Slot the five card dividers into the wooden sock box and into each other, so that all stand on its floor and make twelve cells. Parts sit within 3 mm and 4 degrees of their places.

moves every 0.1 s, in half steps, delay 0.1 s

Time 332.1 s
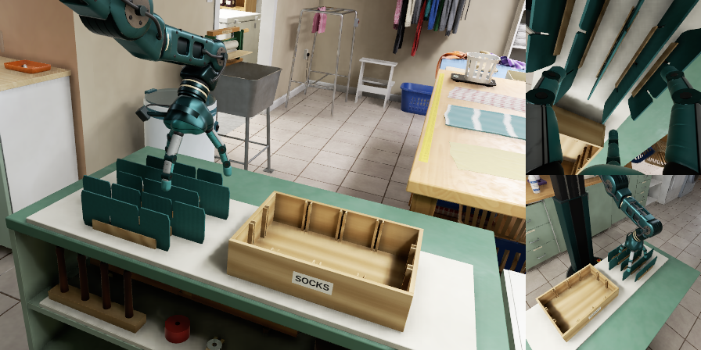C524 R471597467500600500537500593147t500416653i573542653m427542653e447515431

hold
R504498507503506498500t500506500i495497500m505497500
R509494518507514496500t500512500i490494500m510494500
R516490525511532495500t500511500i490494500m510494500
R520488532516554495500t500509500i491495500m509495500
R521488529515572498500t500506500i491495500m509495500
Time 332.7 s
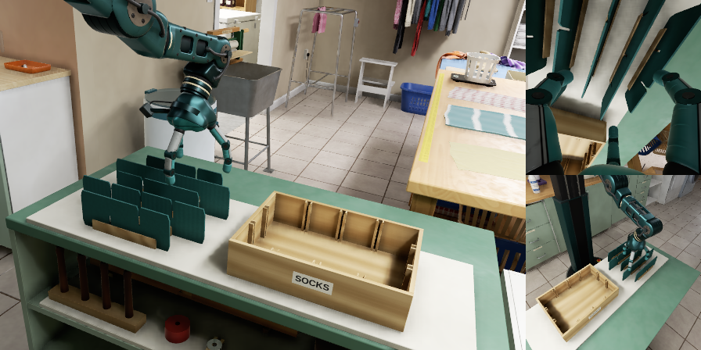C524 R474596473504600507557492581125t500429653i561535653m439535653e449514430

R517484520508582502500t500505500i491495500m509495500
R512482507502586506500t500505500i491495500m509495500
R505480497496584512500t500507500i491495500m509495500
R505482492492582514500t500508500i490494500m510494500
R508486495491584513500t500508500i490494500m510494500
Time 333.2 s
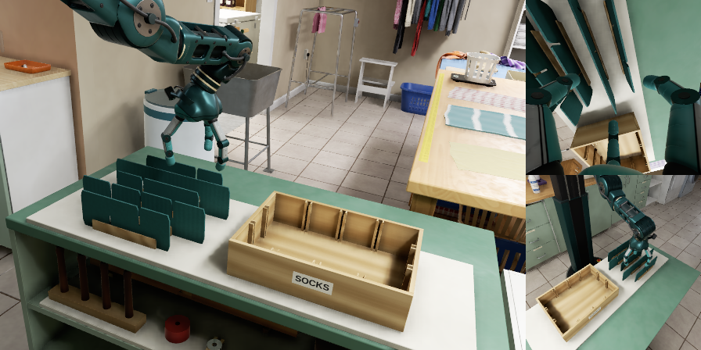C524 R477591475503600503598496520096t500439653i547527653m453527653e454517425

R511492498494584509500t500508500i490494500m510494500
R513494501498586504500t500508500i490494500m510494500
R506498494500586500500t500508500i489494500m511494500
R496500483502584499500t500509500i489494500m511494500
R482504471502584499500t500512500i489494500m511493500
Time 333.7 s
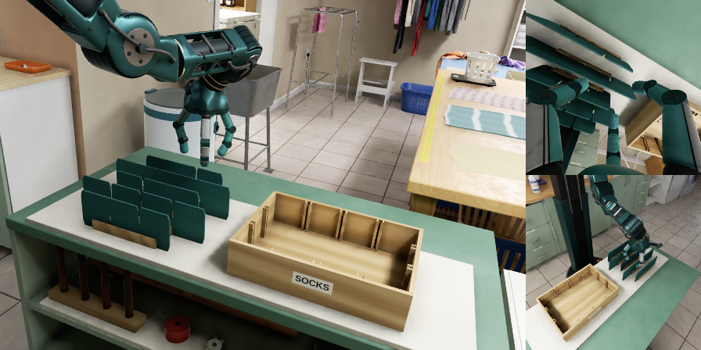C524 R478590473500600500584500446064t500452653i532518653m468518653e450529413

R472506463500584500500t500512500i489493500m511493500
R465508456500584500500t500513499i489493499m511493499
R460508452500584500500t500513499i494497499m506497499
R454512446500584500500t500513500i495497500m505497500
R453514445500582500500t500512500
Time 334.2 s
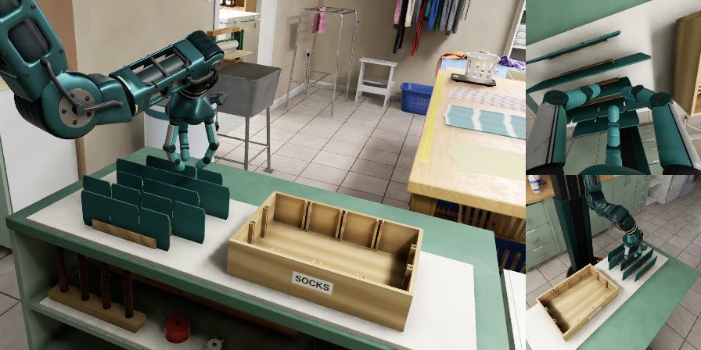C524 R469592461500600500523500403030t500473652i519511652m481511652e433546394

R454516442500578500500t500503499i493496498m507496498
R456518442500574500500t500511494i482490490m518490490
R464520452500560500500t500503499i497498498m503499498
R477518467499540498500t500509497i493496496m507496496
R489512483499520498500t500511496i490494494m510494494
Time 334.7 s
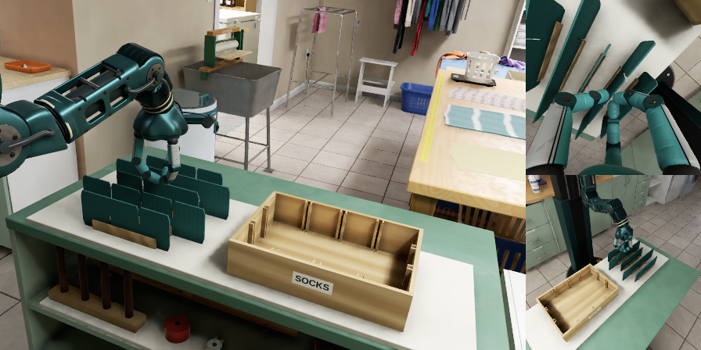C524 R460596449500600500468500405008t500483650i509505648m491505648e419551379

R497506495500508500500t500497503i508505504m492505504
hold
R500502500
Rt500498501i503502502m497502502
R496518500t500505500i497498501m503498501
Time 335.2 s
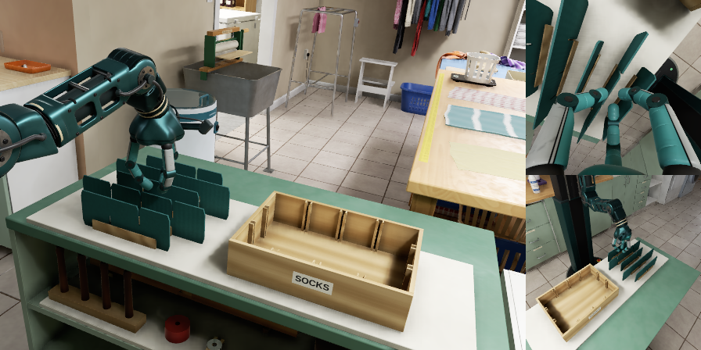C524 R459597448500600500462500408020t500481652i516509652m484509652e417552376

R490548504498500501500
R490556504t500505500i495497500m505497500
R497538502t500505500i495497500m505497500
R498518501t500505500i495497500m505497500
R500506500t500505500i495497500m505497500
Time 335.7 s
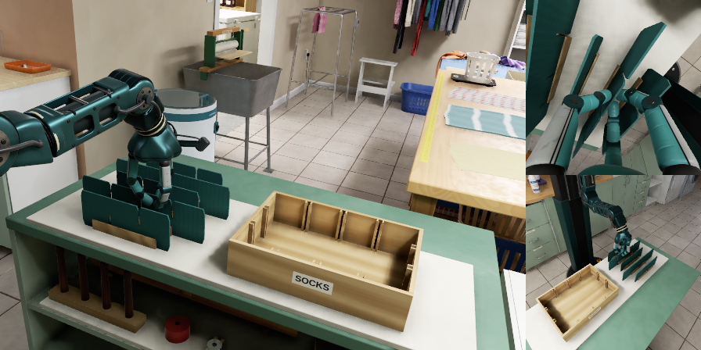C524 R457607448500600499462499408006t500489653i510506653m490506653e417552376

Rt500499499i499500499m506497499
Rt500508496i491495494m509495494
Rt500520488i477487483m522487483
Rt500530480i468482472m531482471
Rt500531478i468481470m532481469
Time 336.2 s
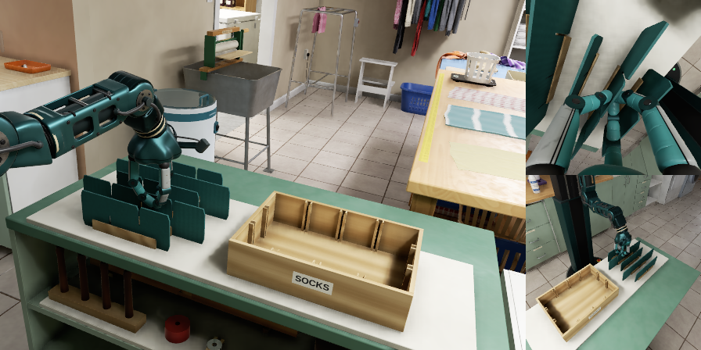C524 R457607448500600500462499408000t500490652i506503651m494503651e417552376

R502484499t500530479i469482471
R505460497m531481470
R509428499500498500500t500529480i470482472
R508400505500494500500
R489398524500484500500
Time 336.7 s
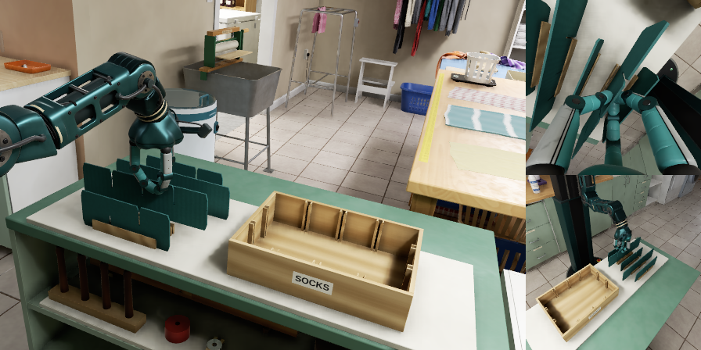C524 R459593448500600500464500407000t500490652i505503651m495503651e418552378

R460416549498474501500i468482470m531481471
R436446571498464501500m532482469
R424474586498456501500
R419490592500454500500
R419494592501454502500
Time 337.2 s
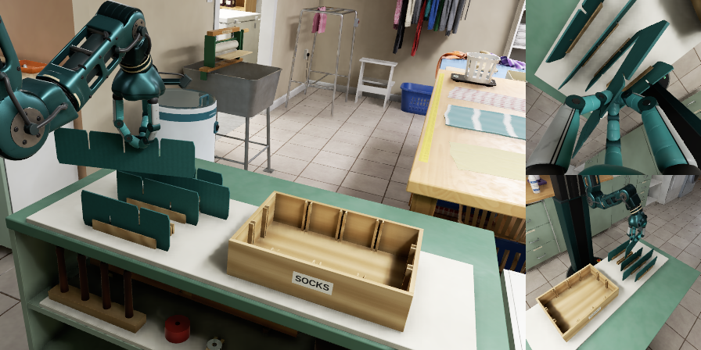C524 R443580467501600499496499400000t500490652i505503651m495503651e421548392

R419496589501454502500
R419498589501452502500
R418498590501452502500
R419498592501454502500
R421498588501456502500
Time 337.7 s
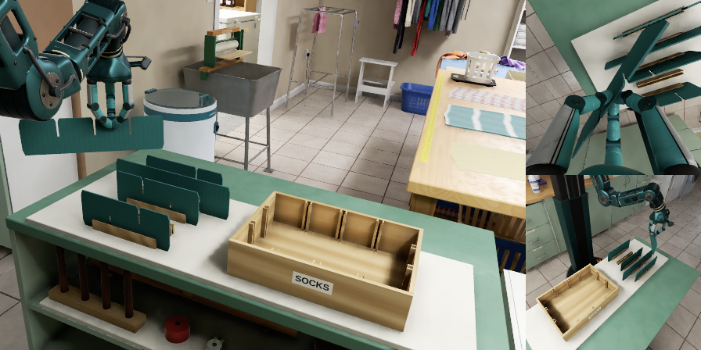C524 R422580490501600498538498407000t500490652i505503651m495503651e419540412

R425498583503458501500
R439498567504464502500
R461500546502476503500
R480500525501488502500
hold
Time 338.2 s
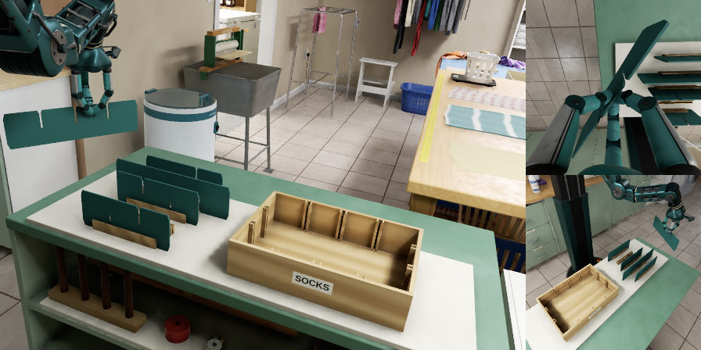C524 R408580505501600499561499421000t500490652i505503651m495503651e415530426

hold
hold
hold
B500500499
B500500493
B500500481
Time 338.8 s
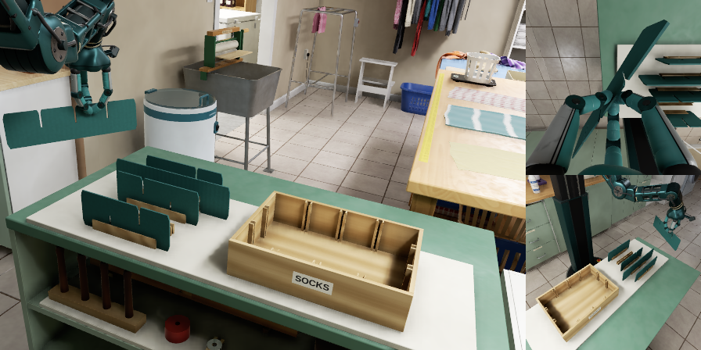C524 R408580506500600499561499421000t500490652i505503651m495503651e416530426

B500500467
R504500499 B500500455
B500500445
B500500437
R502498499 B500500429
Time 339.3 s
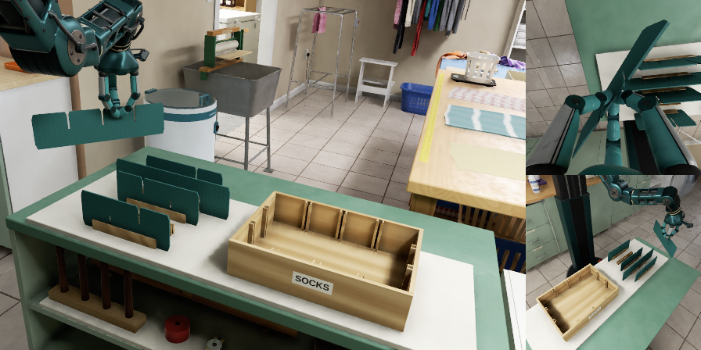C524 R431580503500600499549499413000t500490652i505503651m495503651e429530423

R501498499 B500500424
B500500421
R501500498 B500500421
B500500422
B500500426
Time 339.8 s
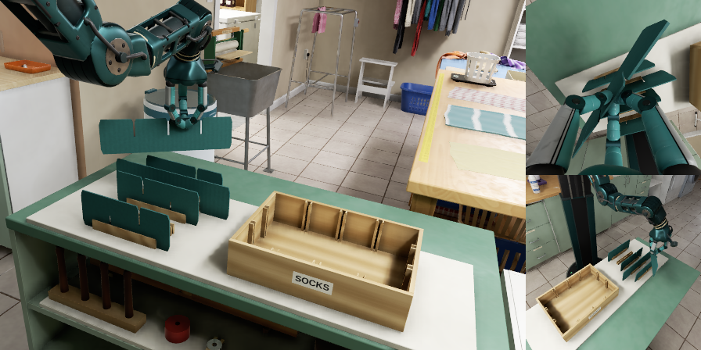C524 R473580490500600499522499403000t500490652i505503651m495503651e448530414

B500500432
B500500441
B500500450
R497500501 B500500460
B500500473
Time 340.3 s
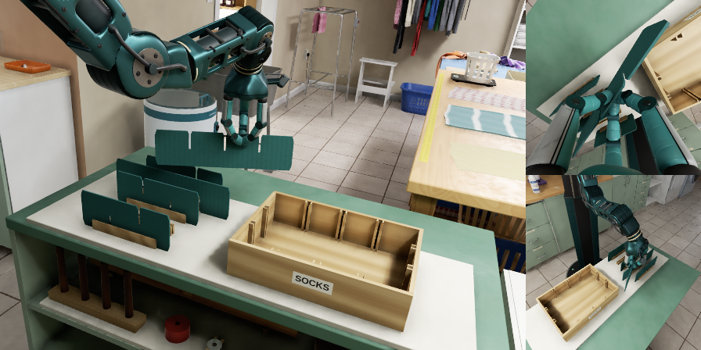C524 R502580471500600499500499400000t500490652i505503651m495503651e460530404

R497500503 B500500486
B502500491
B506500483
B511500466
R506500500 B515499449
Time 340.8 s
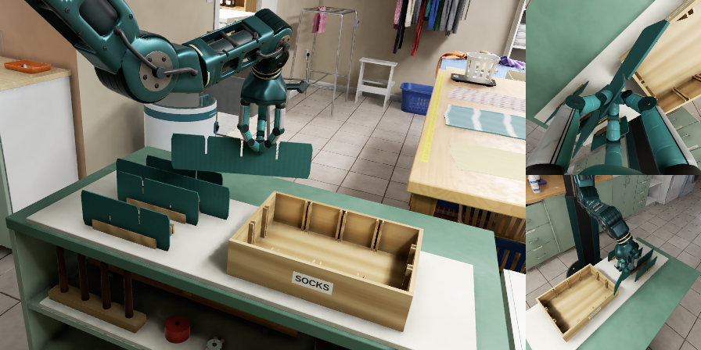C524 R511580466500600499493499400000t500490652i505503651m495503651e466530401

B519499437
B521499432
R503500496 B521499433
B519499438
R496498500 B515499450
